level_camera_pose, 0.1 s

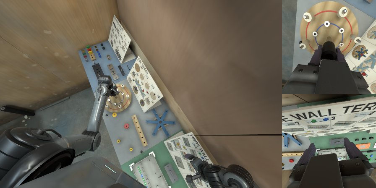R 314 742 -161, 0 100 0, 52 0 -86, 94. L -236 805 339, 0 100 0, 77 0 64, 43. Base. Head 29 68. Camera 969, 0 93 38, 100 0 0
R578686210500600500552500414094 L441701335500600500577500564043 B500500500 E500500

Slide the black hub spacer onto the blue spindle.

L441704335500600501577500564034 E499500
